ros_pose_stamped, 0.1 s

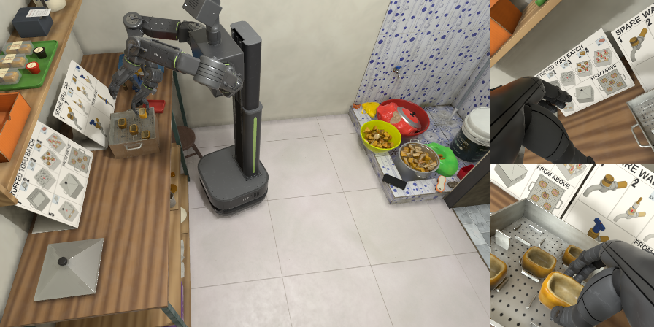R 453 -52 140, 6 24 -97, 97 -23 0, 34, tips 13 15 105, 20 62 106, 5 62 105, -9 35 50, -18 34 45. L 488 142 436, 0 0 -100, -100 0 0, 81, tips 13 10 103, 18 -89 104, 3 -90 105, -11 -90 102, -24 -88 86. Base. Camera 476 1242 1266, -25 -55 -80, -91 42 0
right_pose: {position: {x: 0.4528, y: -0.0517, z: 0.1400}, orientation: {x: -0.777, y: -0.617, z: -0.098, w: 0.077}}
right_gripper: {position: 0.0340}
right_thumb: {thumb_x: 0.0134, thumb_y: 0.0152, thumb_z: 0.1045}
right_index: {index_x: 0.0202, index_y: 0.0621, index_z: 0.1055}
right_middle: {middle_x: 0.0052, middle_y: 0.0615, middle_z: 0.1052}
right_ring: {ring_x: -0.0087, ring_y: 0.0345, ring_z: 0.0502}
right_little: {little_x: -0.0182, little_y: 0.0343, little_z: 0.0455}
left_pose: {position: {x: 0.4875, y: 0.1420, z: 0.4360}, orientation: {x: 0.707, y: -0.707, z: -0.001, w: 0.001}}
left_gripper: {position: 0.0806}
left_thumb: {thumb_x: 0.0126, thumb_y: 0.0103, thumb_z: 0.1033}
left_index: {index_x: 0.0177, index_y: -0.0890, index_z: 0.1043}
left_middle: {middle_x: 0.0033, middle_y: -0.0895, middle_z: 0.1052}
left_ring: {ring_x: -0.0105, ring_y: -0.0901, ring_z: 0.1021}
left_little: {little_x: -0.0237, little_y: -0.0879, little_z: 0.0857}
base: {forward: 0.0000, left: 0.0000, turn_left: 0.000}

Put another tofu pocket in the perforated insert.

right_pose: {position: {x: 0.4526, y: -0.0520, z: 0.1357}, orientation: {x: -0.776, y: -0.619, z: -0.097, w: 0.077}}
right_gripper: {position: 0.0192}
right_thumb: {thumb_x: 0.0138, thumb_y: 0.0192, thumb_z: 0.1045}
right_index: {index_x: 0.0201, index_y: 0.0601, index_z: 0.1053}
right_middle: {middle_x: 0.0051, middle_y: 0.0588, middle_z: 0.1050}
right_ring: {ring_x: -0.0084, ring_y: 0.0341, ring_z: 0.0508}
right_little: {little_x: -0.0178, little_y: 0.0343, little_z: 0.0453}
left_pose: {position: {x: 0.4875, y: 0.1420, z: 0.4361}, orientation: {x: 0.707, y: -0.707, z: -0.001, w: 0.000}}
